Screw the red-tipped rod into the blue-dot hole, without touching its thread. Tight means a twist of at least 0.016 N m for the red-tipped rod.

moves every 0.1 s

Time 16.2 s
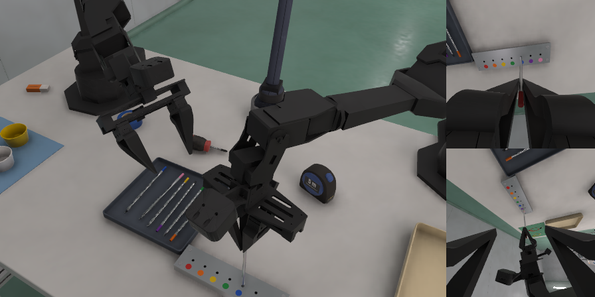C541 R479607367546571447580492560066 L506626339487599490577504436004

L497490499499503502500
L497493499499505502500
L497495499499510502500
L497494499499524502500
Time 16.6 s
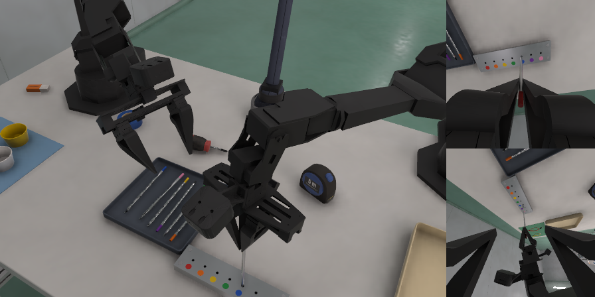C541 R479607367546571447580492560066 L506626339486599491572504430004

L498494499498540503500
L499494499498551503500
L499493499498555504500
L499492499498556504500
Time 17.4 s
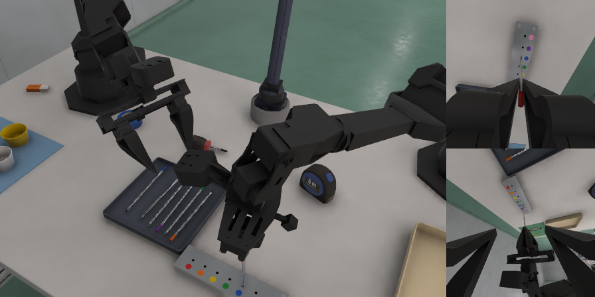C541 R479607367546571447580492560066 L506626341484598511456503410004

L499493495499520503500
L499493495
hold
hold
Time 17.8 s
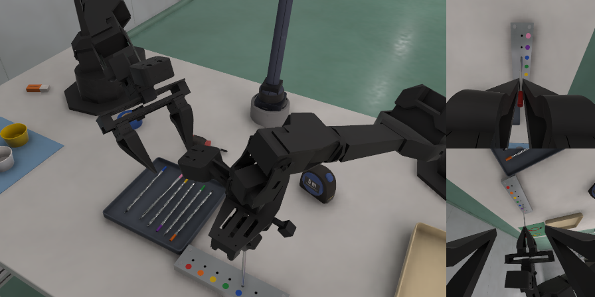C541 R479607367546571447580492560066 L506626341485598513447503415004

L499499495499495504514
L499505495500490505500
L501505496500485506500
L502494497500480507500
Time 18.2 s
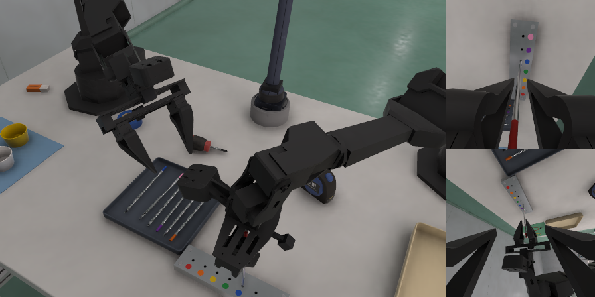C541 R479607367546571447580492560066 L506634340483598513457505410018

L501488498499467506500
L500483498499452504500
L499479497498441503500
L498477499498437502500
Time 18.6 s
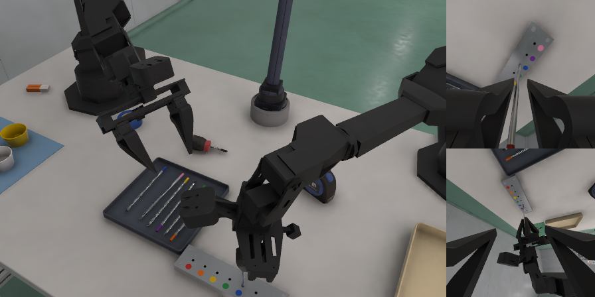C541 R479607367546571447580492560066 L507636339479598504512506401018

L497477500498437502500
L497477500498436501500
L498477498497436501500
L499477498497436501500
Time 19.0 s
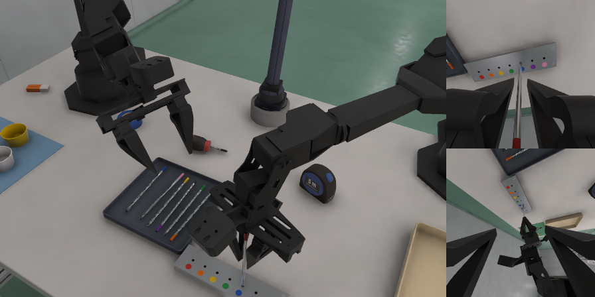C541 R479607367546571447580492560066 L507635339485598490577505437018

L498478498498437500500
L499484498499437499500
L500490499500436498500
L500491499500443499482
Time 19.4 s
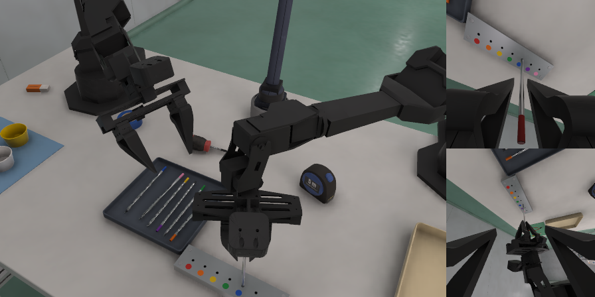C541 R479607367546571447580492560066 L507632339498599483600503507017

L499491499499479500500
L498491499498522502500
L495491499497554504500
L496491499497566505500
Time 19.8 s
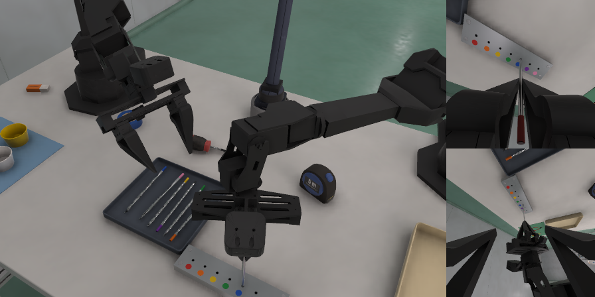C541 R479607367546571447580492560066 L507632339496599483599501485004

L496491500497568506500
L496491500497568506500
L497491501498568506500
L497491501498568506500
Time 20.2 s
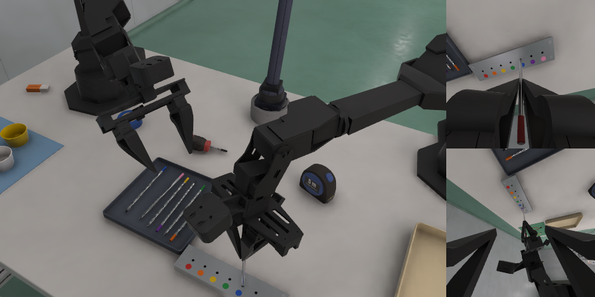C541 R479607367546571447580492560066 L506632339482598492556503417004

L498492501498568505500
L499492500498568505500
L499493500499568504500
L500493500499567504500
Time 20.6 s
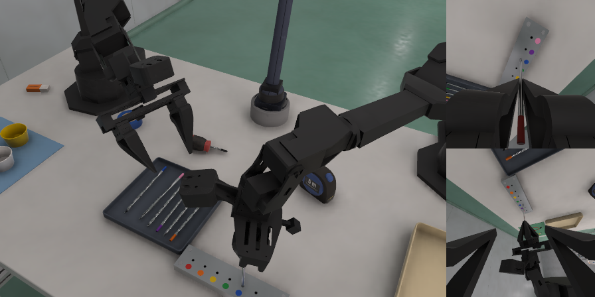C541 R479607367546571447580492560066 L506632340478597507478503402004

L500493499499562503500
L500493499499556503500
L500493498499547503500
L500494497499530503500
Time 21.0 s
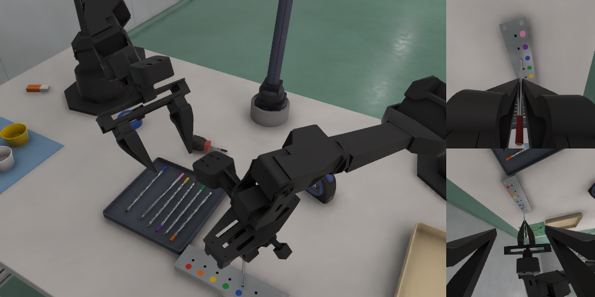C541 R479607367547571447580492560066 L506632341485597520424502435004

L500494497
hold
hold
L498494496500483502514
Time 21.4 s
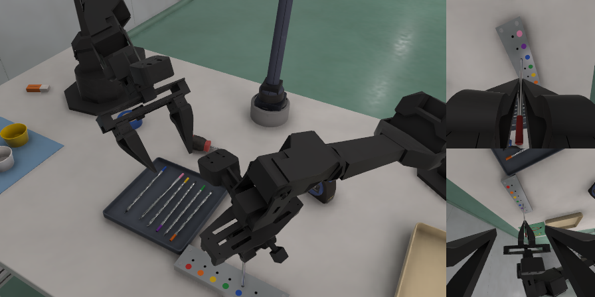C541 R479607367547571447580492560066 L506632341486597521420502440004

L498494496500465501500
L498487495499448501500
L499475495497440502500
L498475497497435502500
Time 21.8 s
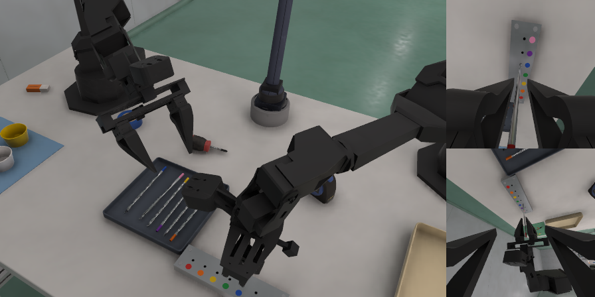C541 R479607367547571447580492560066 L507636339481597513467506406018

L497477499498432502500
L496478500498432502500
L497478500498433501500
L498477499497433501500
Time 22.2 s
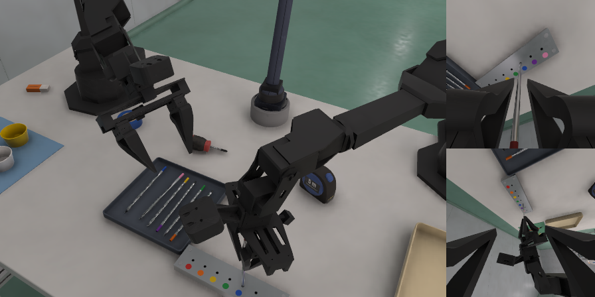C541 R479607367547571447580492560066 L506636339481598497547506412018

L499477498497432501500
L499476498497432501500
L499476498498432500500
L499482498499432499500
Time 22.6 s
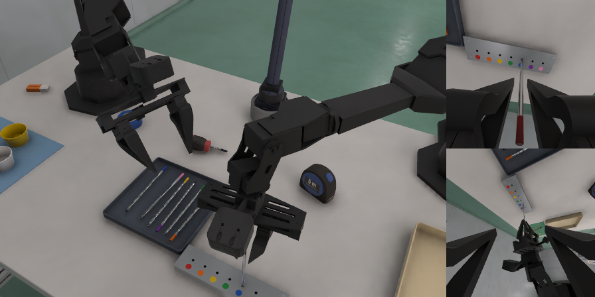C541 R479607367547571447580492560066 L507632339491598484596505474018

L500490499500432498500
L500491499500452499482
L499491500498495501500
L498491499497536502500
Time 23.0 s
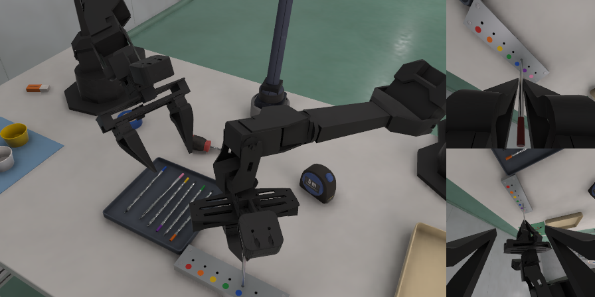C541 R479607367547571447580492560066 L507633339502599484599501515004

L496489499497560504500
L496488500497567506500
L496488500498568507500
L497488501498569507500
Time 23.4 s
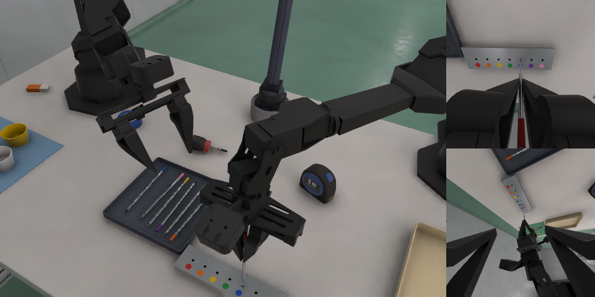C541 R479607367547571447580492560066 L506633339487598487580503440004

L497489501498568506500
L498489501498568506500
L499489501498568505500
L500489500498568505500
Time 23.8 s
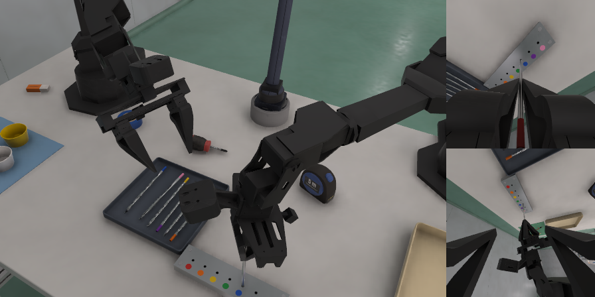C541 R479607367547571447580492560066 L506633340478597501510503401004

L500490500498568504500
L500490499499565504500
L500490499499558504500
L500490498499552503500
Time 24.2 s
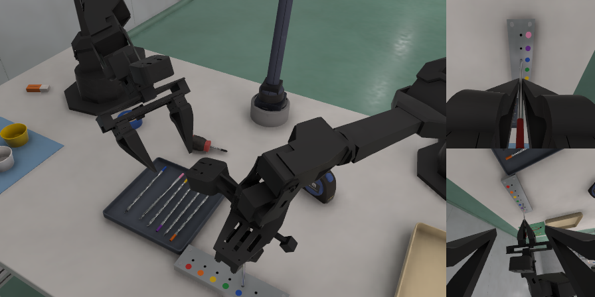C541 R479607367547571447580492560066 L506632341482597516440502420004

L500491497499531503514
L499491496500499502500
L499490496500470502500
L498488496500449501500
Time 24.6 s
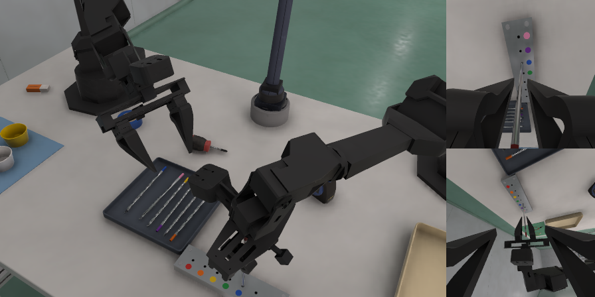C541 R479606367547571447580492560066 L506636340484597519441506419018

L498477496498439502500
L497474498497433502500
L497476500497432501500
L496477500497433501500
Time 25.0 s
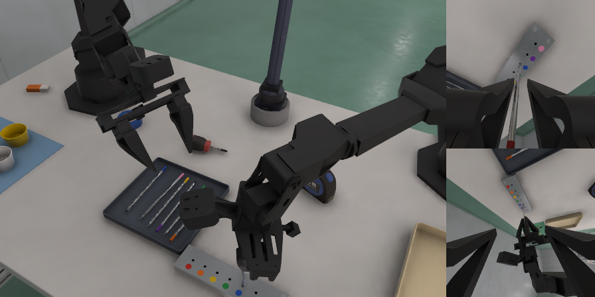C541 R479606367547571447580492560066 L507636339480598503516506402018

L497477500497433501500
L498477498497432501500
L499477497497432501500
L500476498498432501500
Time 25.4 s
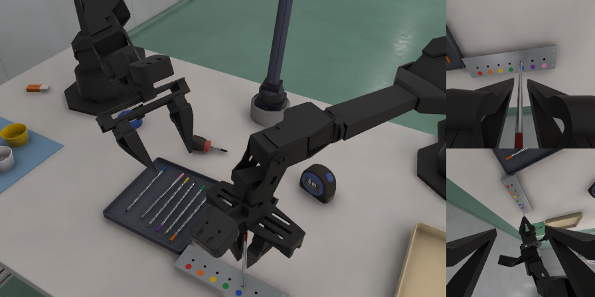C541 R479606367547571447580492560066 L507634339487598488583505444018

L499480498498432500500
L500489498500432499500
L500492499500435498482
L500491499499468500500
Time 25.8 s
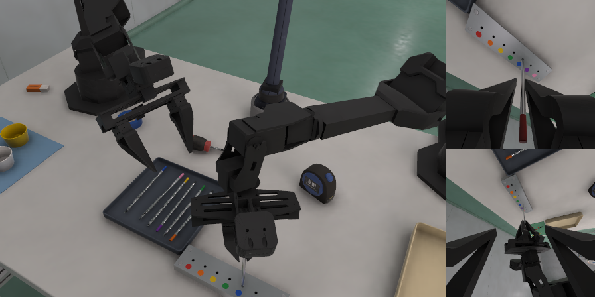C541 R479606367547571447580492560066 L507632339501599484598502519008

L499491499498512501500
L495491500497549504500
L495491500497565505500
L496491501497568506500
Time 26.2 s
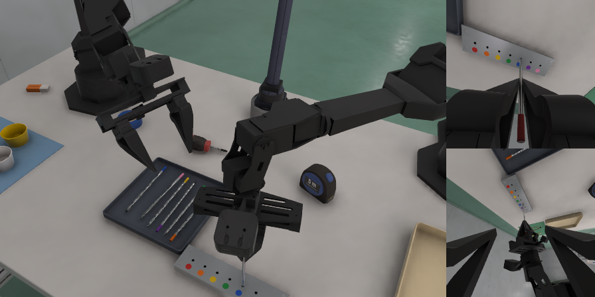C541 R479606367547571447580492560066 L507632339492598484595502469003

L496491501498568506500
L497491501498568505500
L498491501498568505500
L499491501498568505500
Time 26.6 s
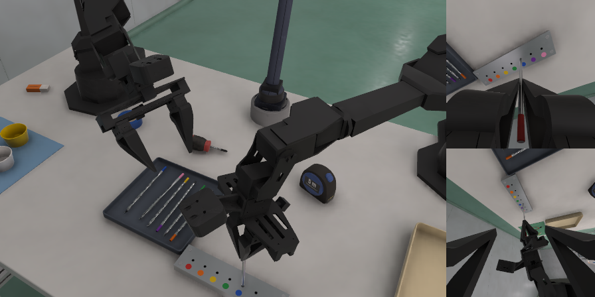C541 R479606367547571447580492560066 L506632339480598494542504409003

L500492501498568505500
L500492500499568504500
L501493499499567503500
L501493499499562503500
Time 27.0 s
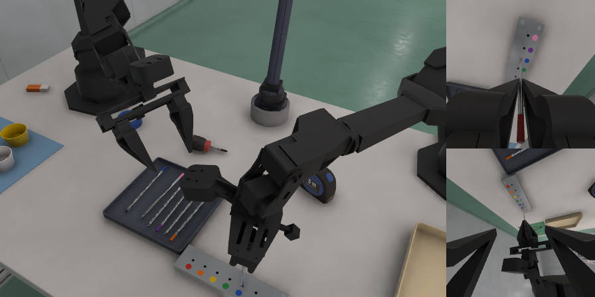C541 R479606367547571447580492560066 L506632341479597511463502407003

L502493498499556503500
L501493497499548503500
L501493496499534503500
hold
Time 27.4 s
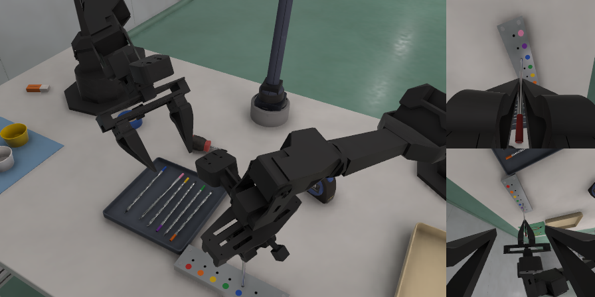C541 R479606367547571447580492560066 L506632341486597521421501438003

L500494496
hold
hold
L499493495499483502515
L499493495500467501500
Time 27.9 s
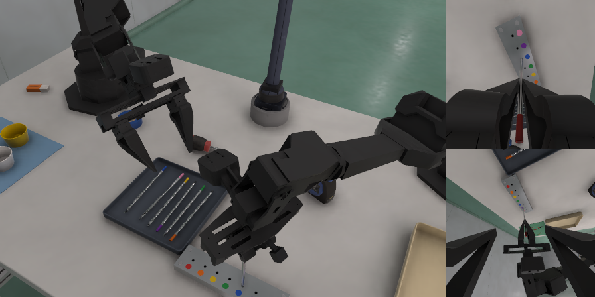C541 R479606367547571447580492560066 L506632341486597521421502438005

L499492495500451500500
L499481496499444501500
L498476496498441502500
L497477498497440502500
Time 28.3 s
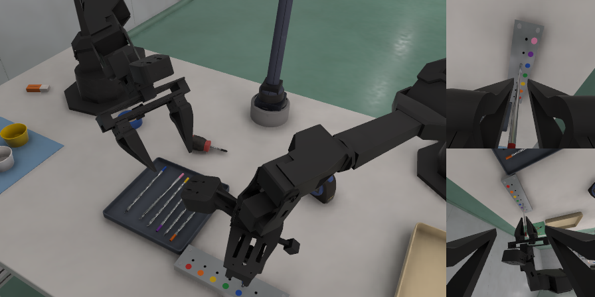C541 R479606367547571447580492560066 L507636339481597513473507404018

L497477500497441502500
L497477500497441502500
L497477500497441502500
L498477499497440501500
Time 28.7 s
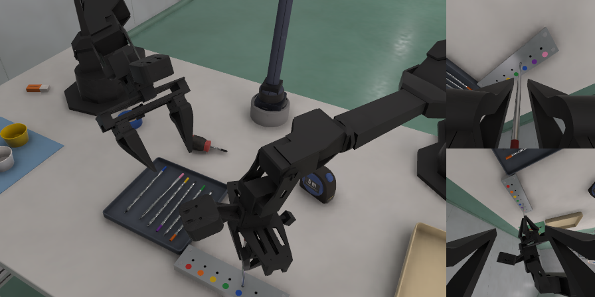C541 R479606367547571447580492560066 L506636339481598498542506409018

L499477498498441501500
L499476498498441501500
L498478498498441501500
L499485498499440500500
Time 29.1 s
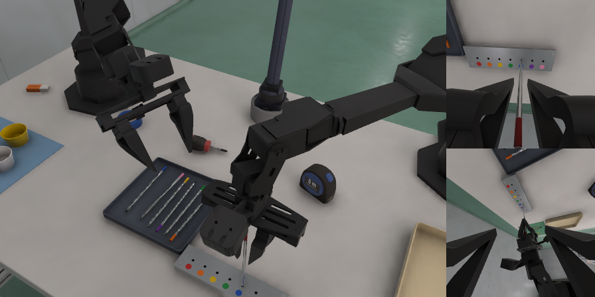C541 R479606367547571447580492560066 L507632339488598486591505459018

L499491499500440498500
L500491500500441498482
L500491500499467499500
L499491500498508501500
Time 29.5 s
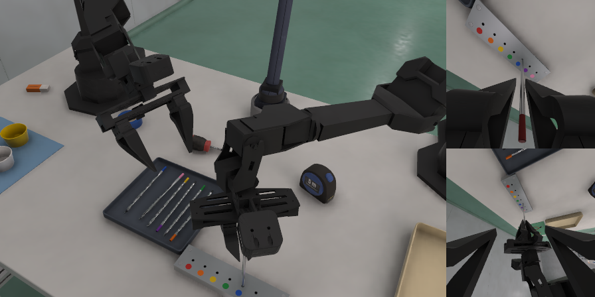C541 R479606367547571447580492560066 L507632339502599484597502523008

L497490499497544503500
L495490499497563505500
L496490500498567506500
L496490500498568506500
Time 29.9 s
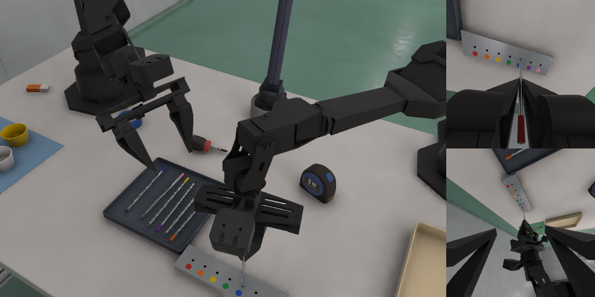C541 R479606367547571447580492560066 L507632339492598485593502463003

L496491500498568506500
L497491501498568506500
L498491501498568506500
L498492501498568506500
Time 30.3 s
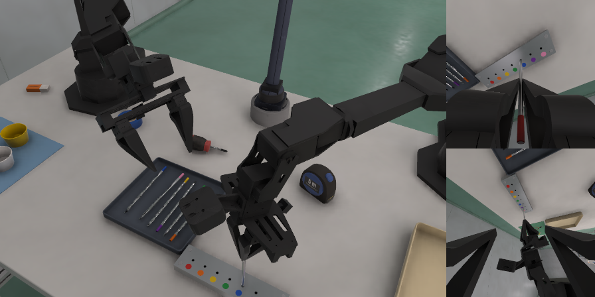C541 R479606367547571447580492560066 L506632340479598496536504407003

L499492501498568505500
L499492500499568504500
L499493500499564504500
L500493499499557504500
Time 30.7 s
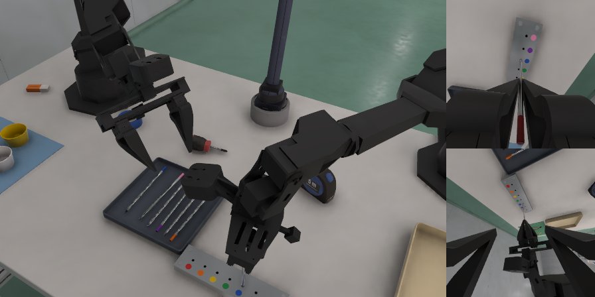C541 R479606367547571447580492560066 L506632341479597512458502409003

L500493498499550504515
L499493498499525503500
L499493497500492501500
L498490497500463500500
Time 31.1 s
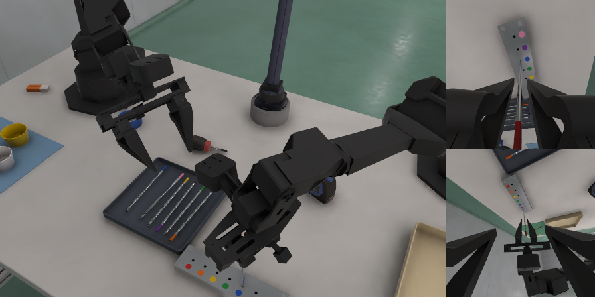C541 R479606367547571447580492560066 L506634341484597520429503430018

L498485497500444501500
L497476497498436502500
L496474499497433502500
L497477500498432501500
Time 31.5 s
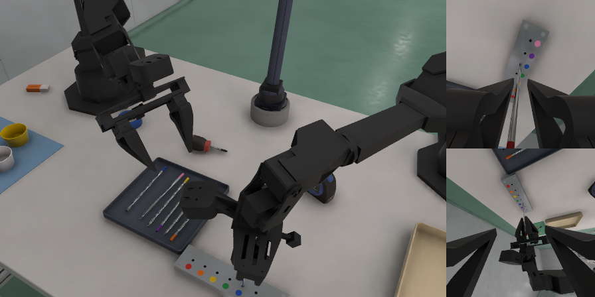C541 R479606367547570447580492560066 L507636339479597508492507401018

L497478500498433501500
L498477499497432501500
L498477498497432501500
L499476498497432501500
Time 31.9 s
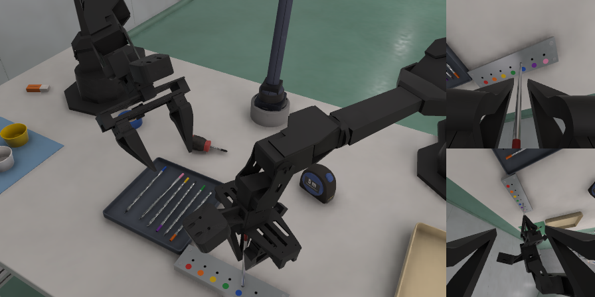C541 R479606367547570447580492560066 L507636339484598493567506426018

L499476498498432500500
L499480498499432500500
L500489498500432498500
L500492499500442498481
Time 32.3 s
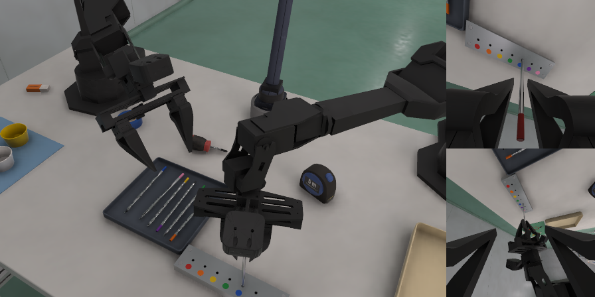C541 R479606367547570447580492560066 L507632339496599484600504497018

L499492499499481499500
L498491500498524502500
L496490499497555504500
L496490500497566506500
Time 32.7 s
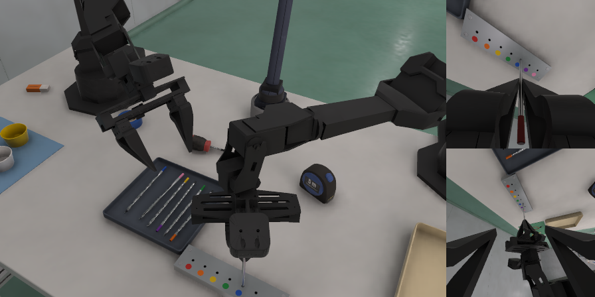C541 R479606367547570447580492560066 L507633339498599484600501493004

L496490500497568506500
L496490501497568507500
L497490501498568506500
L497490501498568506500
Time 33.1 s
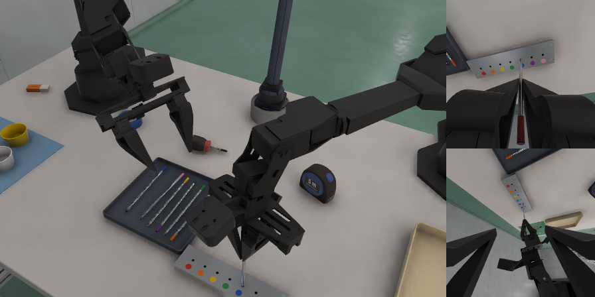C541 R479606367547570447580492560066 L506632339483598490563504422004

L498491501498568505500
L499491501498569505500
L499491500499568505500
L499491500499567504500
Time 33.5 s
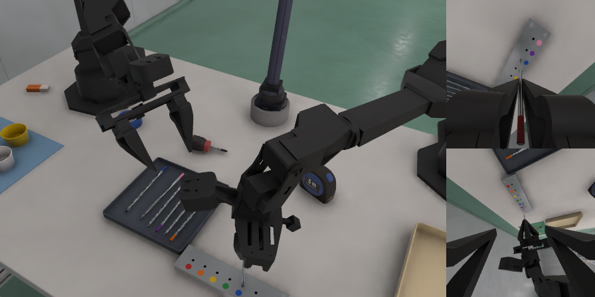C541 R479606367547570447580492560066 L506632340477597506486503401004

L500492499499560504500
L500492499499554504500
L500492498499545504500
L500492498499529503500
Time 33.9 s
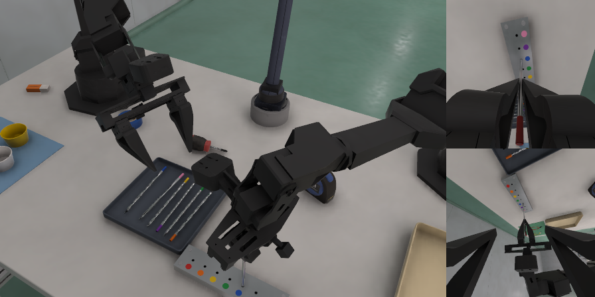C541 R479606367547570447580492560066 L506632341484597519428502431004

hold
L499492497499504502500
hold
hold
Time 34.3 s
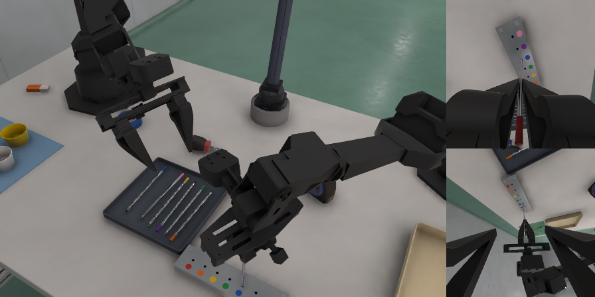C541 R479606367547570447580492560066 L506632341486597521420502441004

hold
L498492497499483502514
L498492496500466501500
L498485496499450501500
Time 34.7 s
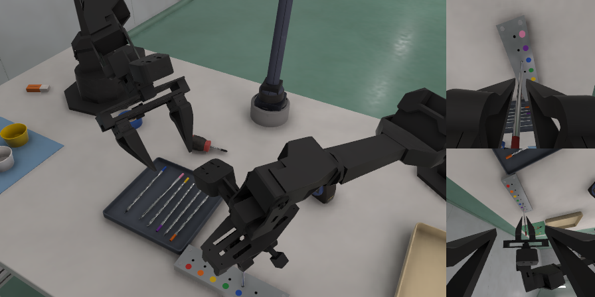C541 R479606367547570447580492560066 L506636341486597521430505429018

L498476496498441502500
L498477497498436502500
L497478499498433502500
L497477500497432501500
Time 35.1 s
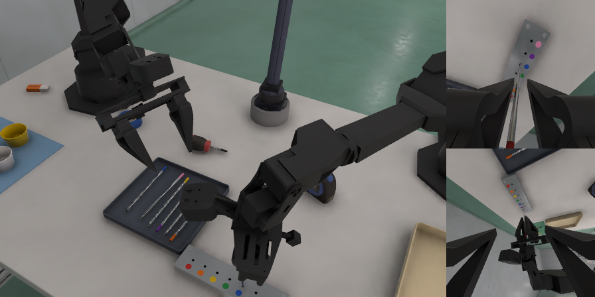C541 R479606367547570447580492560066 L507636339479597508496507400018

L497477500497432501500
L498477499497432501500
L498477498497433501500
L499477498498433500500
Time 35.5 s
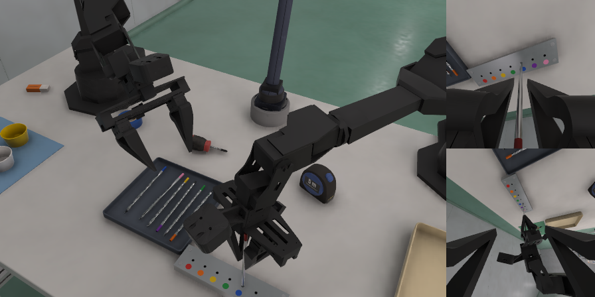C541 R479606367547570446580492560066 L507636339484598492570505429018

L499477498498432500500
L500484498499432499500
L500491499500432498500
L500491499500449499482
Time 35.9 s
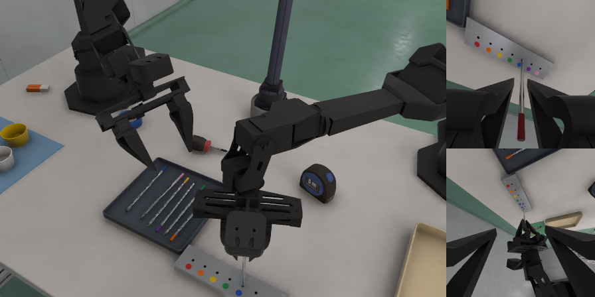C541 R479606367547570446580492560066 L507632339497599484600504501018

L499491499499490500500
L498490499497532502500
L496490499497558504500
L495489499497567506500
